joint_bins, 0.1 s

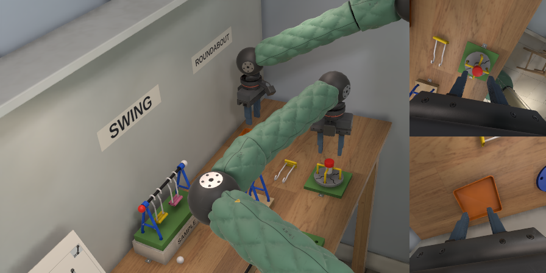R joints -49 136 29 88 121 -64 22, 847 -477 116, 0 0 -100, 1 100 0, 42. L joints 91 -12 -85 88 90 -94 -155, 544 -411 125, -1 0 -100, -97 -25 0, 44. Torso joints 544. Base. Camera 115 689 980, 52 -64 -56, -81 -58 -10

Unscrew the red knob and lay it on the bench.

128 128 128 128 128 128 128 96 127 128 127 129 127 129 128 103 128 128 128 128
